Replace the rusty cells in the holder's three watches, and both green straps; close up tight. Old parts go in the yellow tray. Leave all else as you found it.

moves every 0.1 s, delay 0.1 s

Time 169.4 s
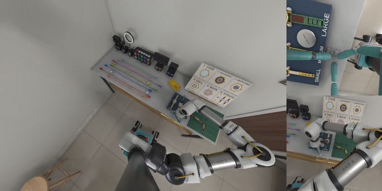C568 R576734286500600500414500449015t500486667i512507667m487507667e631630224

hold
R499499500
hold
hold
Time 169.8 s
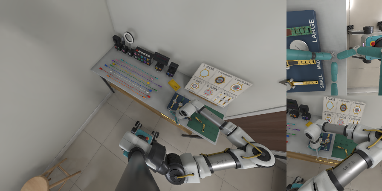C568 R576735285500600500409500460015t500486667i512507667m487507667e631630224

hold
R498506500
R499512500
R499513500
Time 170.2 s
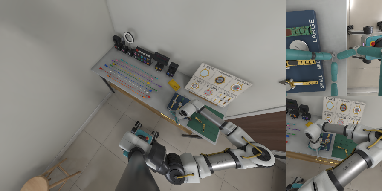C568 R576736285500600500409500459015t500486667i512507667m487507667e631631225

R499509500
R496504498
R493501497
R491499496
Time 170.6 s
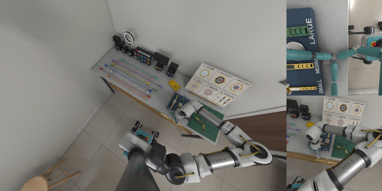C568 R576739285500600500409500459015t500486667i512507667m487507667e631632226

R491498496
R491499496
R491498496
R493497497
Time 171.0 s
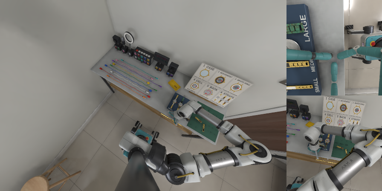C568 R573739284500600500409500459015t500486667i512507667m487507667e631632227

R496494499
R503490502
R508488504
R508490504
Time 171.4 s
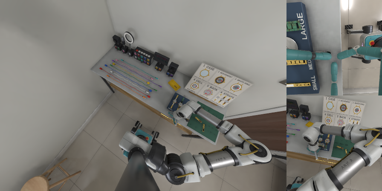C568 R573737284500600500409500459015t500486667i512507667m487507667e631631226

hold
R501497501
hold
hold
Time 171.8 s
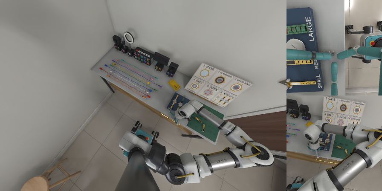C568 R575735285500600500409500459015t500486667i512507667m487507667e631631224

hold
R500502498500518500500e501500496
R500505497500532500500
R500509497500531500500
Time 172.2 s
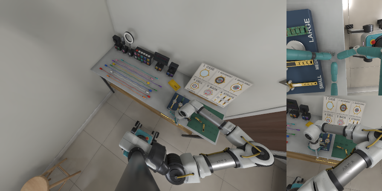C568 R575736284500600500402500479015t500486667i512507667m487507667e631630224

R499511498
R499511499500507499500
R499509500
R499506500
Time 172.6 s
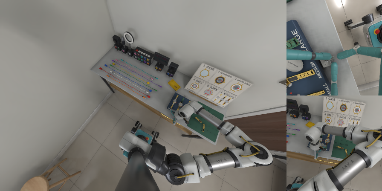C568 R575740284500600500401500490015t500486667i512507667m487507667e631632225

Rt500502500i498499500m502499500
R499502500t500504501i496498500m504498500
hold
Rt500499501i500501500m500500501
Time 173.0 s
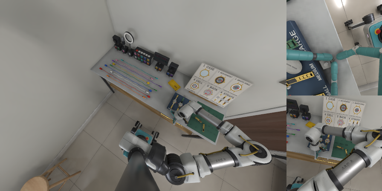C568 R575740284501600500401500490008t500490666i509505667m490506667e631632226

Rt500501499i497498498m504497498
hold
Rt500503499i496497498m505497498
R499498499i498499499m503497499
